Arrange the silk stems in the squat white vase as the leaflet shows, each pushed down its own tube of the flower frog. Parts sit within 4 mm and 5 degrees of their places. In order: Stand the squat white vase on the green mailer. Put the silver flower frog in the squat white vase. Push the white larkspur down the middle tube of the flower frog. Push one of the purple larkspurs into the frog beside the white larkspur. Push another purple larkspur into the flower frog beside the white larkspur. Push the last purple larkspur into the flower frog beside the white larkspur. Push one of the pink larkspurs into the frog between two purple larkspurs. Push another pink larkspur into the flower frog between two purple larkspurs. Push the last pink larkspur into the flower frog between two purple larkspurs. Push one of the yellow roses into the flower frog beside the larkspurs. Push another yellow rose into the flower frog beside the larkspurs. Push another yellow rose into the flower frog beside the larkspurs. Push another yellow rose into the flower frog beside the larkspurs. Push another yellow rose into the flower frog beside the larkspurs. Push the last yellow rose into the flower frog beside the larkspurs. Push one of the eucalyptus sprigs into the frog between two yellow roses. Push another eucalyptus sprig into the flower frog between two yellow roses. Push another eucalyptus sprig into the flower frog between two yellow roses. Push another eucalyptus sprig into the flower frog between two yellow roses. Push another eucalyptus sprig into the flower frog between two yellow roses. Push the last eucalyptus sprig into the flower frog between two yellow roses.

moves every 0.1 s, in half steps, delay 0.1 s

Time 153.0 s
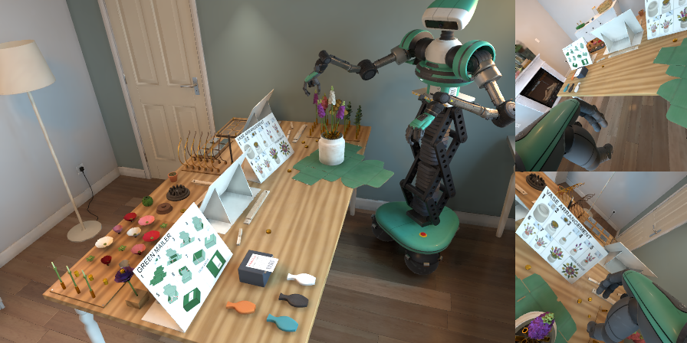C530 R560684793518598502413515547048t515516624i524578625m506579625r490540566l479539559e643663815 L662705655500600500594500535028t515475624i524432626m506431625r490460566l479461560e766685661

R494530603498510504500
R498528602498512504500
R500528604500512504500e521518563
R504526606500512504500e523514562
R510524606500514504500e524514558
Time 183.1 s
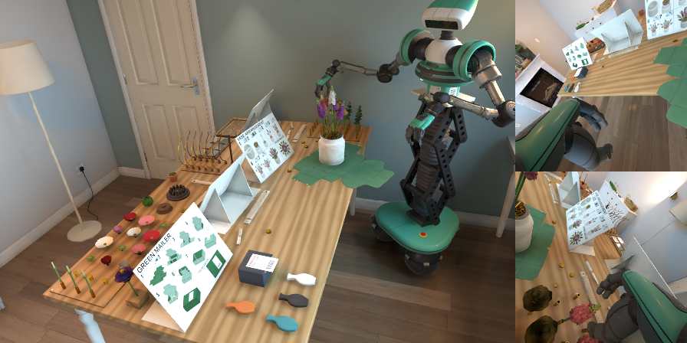C530 R588721875500600501406501465048t515516625i523578625m506578625r490540566l478539559e689687865 L662705655500600500594500535028t515475624i524432626m506431625r490460566l479461560e766684661

R502560500t500505500i500497500m500497500
R502550498t500507500i500495500m500495500
R500536500500500500500i500495500m500495500
R500520500t500505500i500495500m500495500
Rt500505500i500495500m500495500
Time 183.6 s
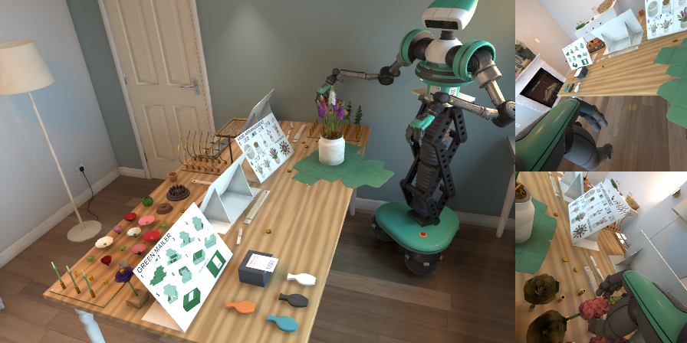C530 R588732875500600501406501465037t515522625i523573625m506573625r490540566l478539559e690690862 L662705655500600500594500535028t515475624i524432626m506431625r490460566l479461560e766684661

Rt500505500i500495500m500495500
Rt500505500i500495500m500495500
Rt500505500i500495500m500495500
Rt500500499i500494500m500499500
Rt501509498i500497499m500497499r500500499
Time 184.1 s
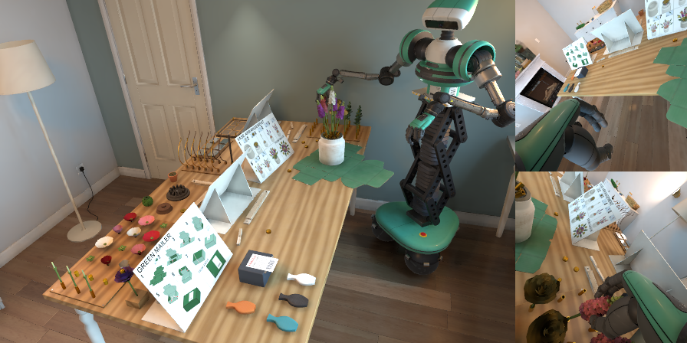C530 R588733875500600501406500465026t515526625i524567626m506567626r490540566l478539559e690690862 L662705655500600500594500535028t515475624i524432626m506431625r490460566l479461560e766684661

Rt501518495i499494498m500493497r500500497l501500498
Rt502521494i499493498m500492497
R500496500i499491497r500500497l501501497
R500482500t502519494i499490497m500490496r500500497
R500466500t501519494r500500497l500500498
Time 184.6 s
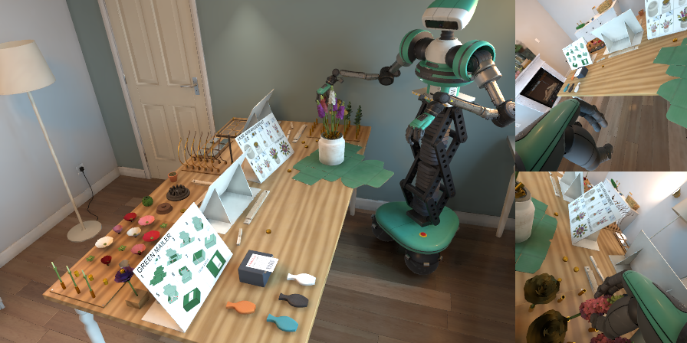C530 R588731875500600501406501465023t515529624i524566625m506567625r490540562l479540556e690690863 L662705655500600500594500535028t515475624i524432626m506431625r490460566l479461560e766684661

R500454500t501520494i498490497r500500497l500500498
R500446500m500490496r500500497l500500498
R500450502t502521493l500501498
R500462500i498489497m500489496r500501497l500501498
R500480500t502522493l500501498
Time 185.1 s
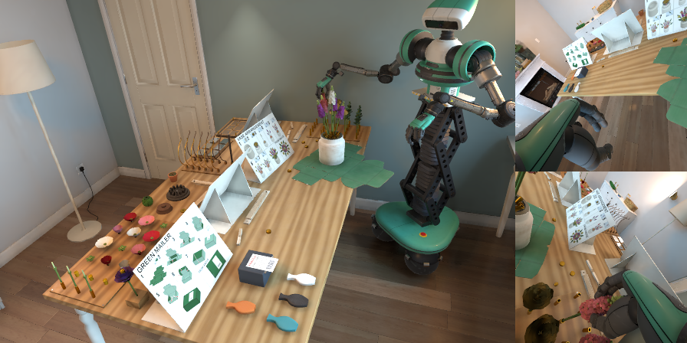C530 R588719875500600501406501465023t515529624i524566625m506567625r490541558l479541553e689687865 L662705655500600500594500535028t515475624i524432626m506431625r490460566l479461560e766684661

hold
Rr499501499l500501499
hold
R500496498
R498478498r500502499
R496458494
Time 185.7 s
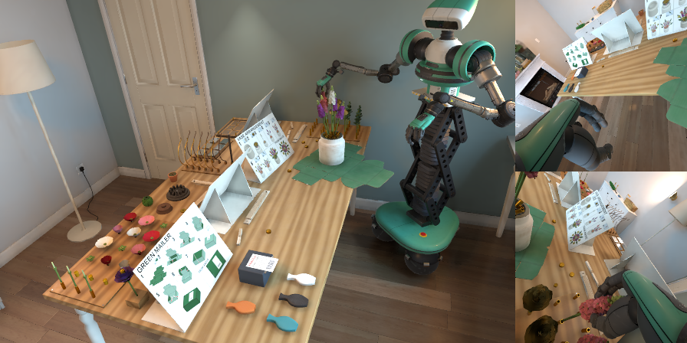C530 R588718875500600501406501465023t515529624i524566625m506567625r490542557l478542551e689687865 L662705655500600500594500535028t515475624i524432626m506431625r490460566l479461560e766684661

R487434481500500502500e480488501
R478416468
R469408454500500504500
R464412445500498504500
R461416437500498506500
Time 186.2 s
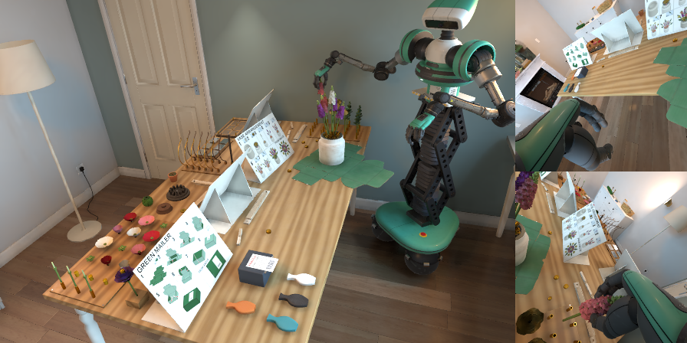C530 R583698866498600502406499465023t515529624i524566625m506567625r490543556l478542551e683683866 L662705655500600500594500535028t515475624i524432626m506431625r490460566l479461560e766684661

R461418433498498506500
R463420429498498506500
R464422426498498506500
R468422424496498506500
R472420424496498504500
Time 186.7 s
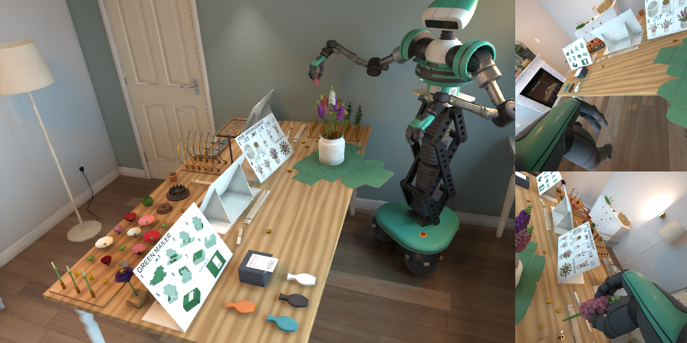C530 R572674845493600501407493463023t515529624i524566625m506567625r490543556l478542551e667672863 L662705655500600500594500535028t515475624i524432626m506431625r490460566l479461560e766684661

R476420424496498504500
R482420421496498504500
R488420421496496504500
R492420420494496502500
R496420422
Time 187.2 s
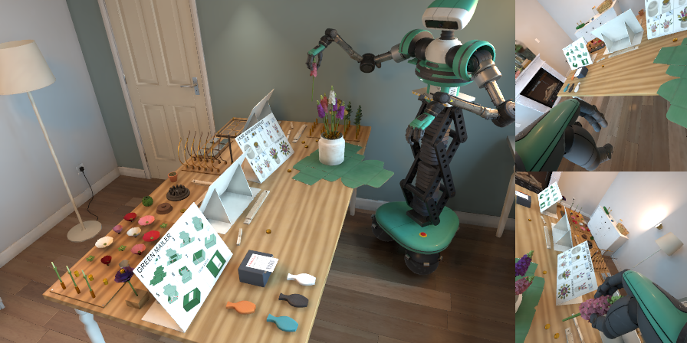C530 R568655826490599498408490462023t515529624i524566625m506567625r490543556l478542551e656665856 L662705655500600500594500535028t515475624i524432626m506431625r490460566l479461560e766684661

R500420420496498502500
R506424417496498502500
R510428413
R511434409498498498500
R513442405500500496500
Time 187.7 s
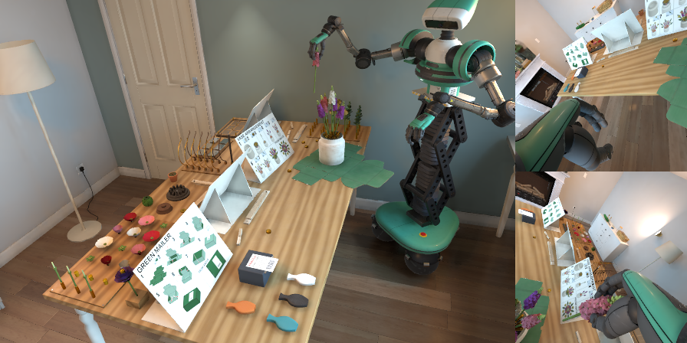C530 R569633801490599494409489461023t515529624i524566625m506567625r490543556l478542551e643651839 L662705655500600500594500535028t515475624i524432626m506431625r490460566l479461560e766684661

R516456398504502496500
R518476394506504496500
R516504393510506493500
R512528395513508491500
R509552405515508491500
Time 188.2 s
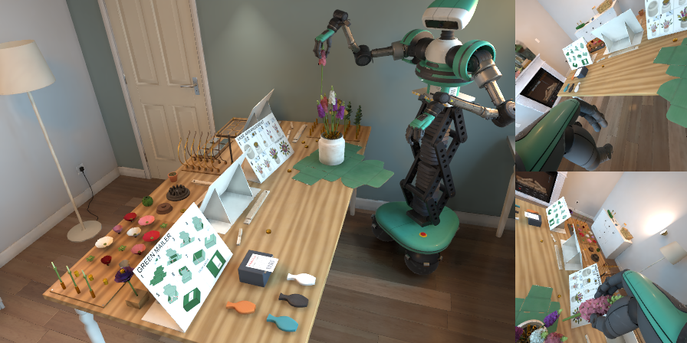C530 R574630773496600502406497465023t515529624i524566625m506567625r490543556l478542551e639643821 L662705655500600500594500535028t515475624i524432626m506431625r490460566l479461560e766684661

R508572417518508493500
R507588431518510493500
R508596443516510493500
R507600457512508495500
R506606469512506495500
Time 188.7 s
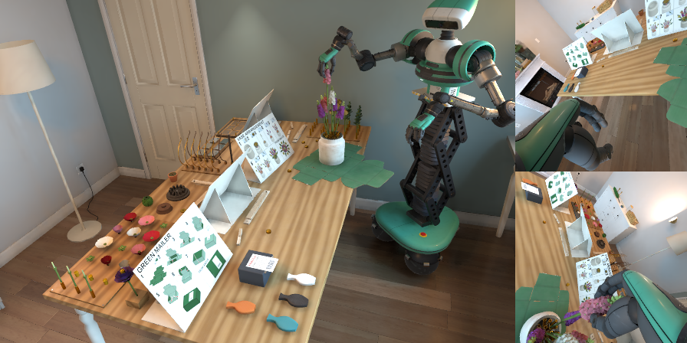C530 R576651756503599516404508473023t515529624i524566625m506567625r490543556l478542551e639648811 L662705655500600500594500535028t515475624i524432626m506431625r490460566l479461560e766684661

R507604483510504495500
R508598493508504497500
R506586500
R506572506502502500500
R505556508
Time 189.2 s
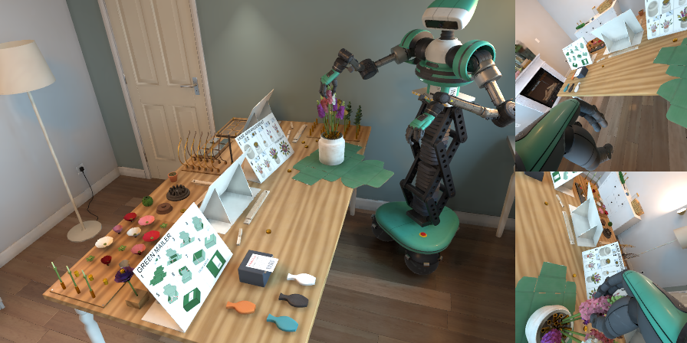C530 R578679754506597523403512477023t515529624i524566625m506567625r490543556l478542551e644663811 L662705655500600500594500535028t515475624i524432626m506431625r490460566l479461560e766684661

R503544508502500500500
R502536506
R504532506
R502524506
R502516506
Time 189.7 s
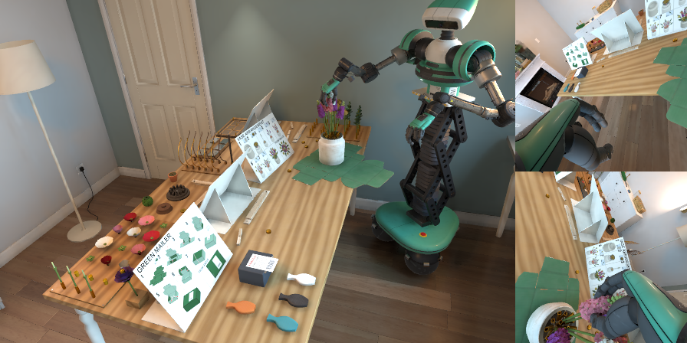C530 R579689755507597524403512477023t515529624i524566625m506567625r490543556l478542551e645667813 L662705655500600500594500535028t515475624i524432626m506431625r490460566l479461560e766684661

R500508504
hold
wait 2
R502500500
R504504502
R504508504
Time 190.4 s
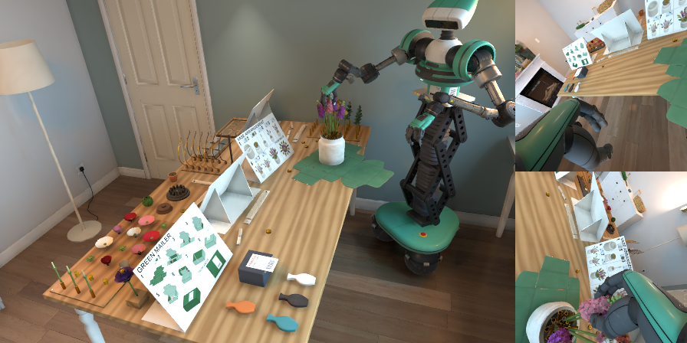C530 R579691756507597524403512477023t515529624i524566625m506567625r490543556l478542551e646669814 L662705655500600500594500535028t515475624i524432626m506431625r490460566l479461560e766684661

R502510504
R500510502
R500508502
R502508502
R502508502
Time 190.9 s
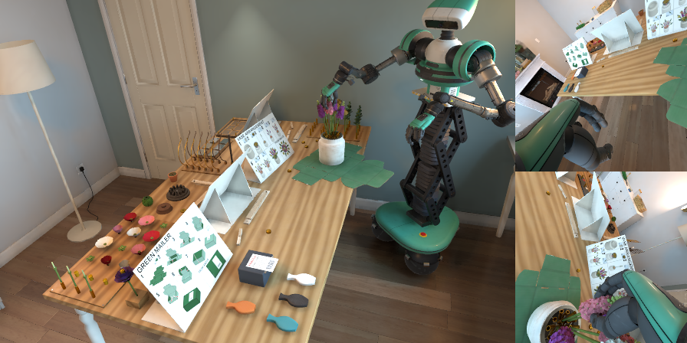C530 R579693757507597524403512477023t515529624i524566625m506567625r490543556l478542551e647670815 L662705655500600500594500535028t515475624i524432626m506431625r490460566l479461560e766684661

R502508502
R500506502
R500508502
R500510504
R502510504
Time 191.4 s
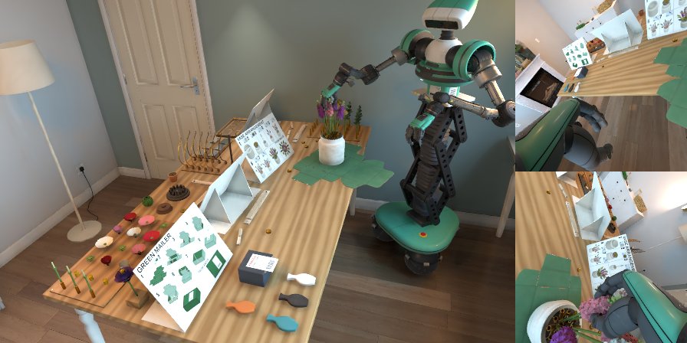C530 R580695757507597524403512477023t515529624i524566625m506567625r490543556l478542551e647671816 L662705655500600500594500535028t515475624i524432626m506431625r490460566l479461560e766684661

R502508502
R502510502
R500510502
R500510502
R500510504
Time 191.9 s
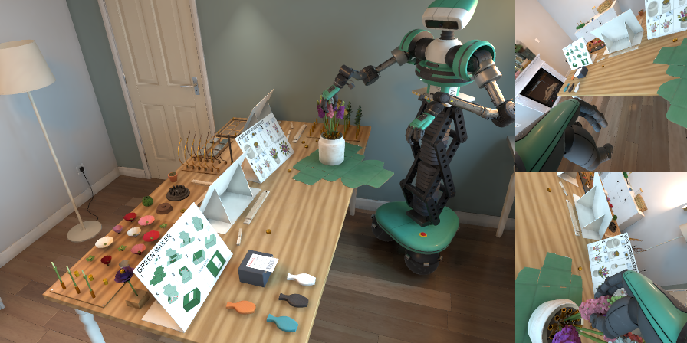C530 R580699758507597524403512477023t515529624i524566625m506567625r490543556l478542551e648673817 L662705655500600500594500535028t515475624i524432626m506431625r490460566l479461560e766684661

R502510504
R502508502
R502508502
R502510502
R500508502
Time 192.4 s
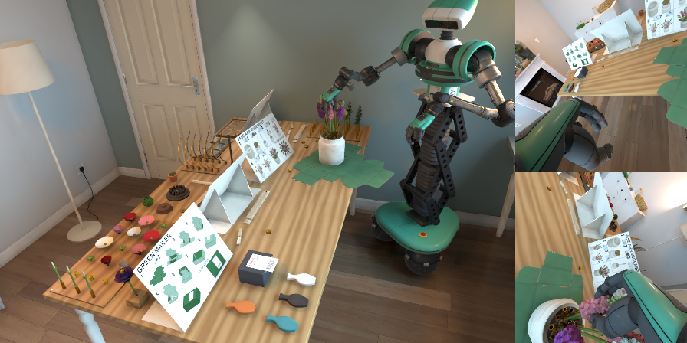C530 R580701758507597524403512477023t515529624i524566625m506567625r490543556l478542551e649674818 L662705655500600500594500535028t515475624i524432626m506431625r490460566l479461560e766684661

hold
hold
Rt503521493m499489496
hold
Rt501511497i499494499m500494498
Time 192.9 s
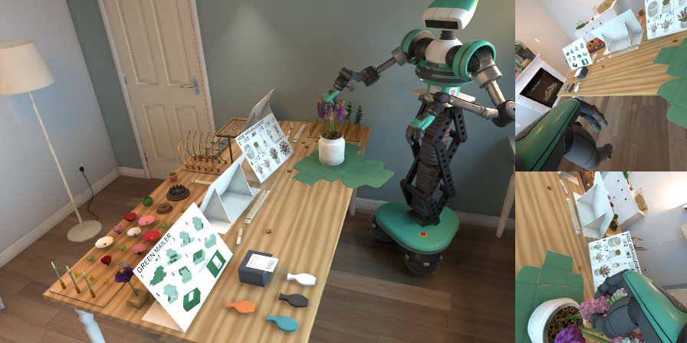C530 R580702759507597524403512477023t515529624i524566625m506567625r490543556l478542551e649674818 L662705655500600500594500535028t515475624i524432626m506431625r490460566l479461560e766684661

R500504502t499500500i501500500m501500500
Rt499499500i500501500m501501500
Rt499499500i500502500m500502500
Rt500499500i499502500m500502500
Rt500498500i500503500m500503500
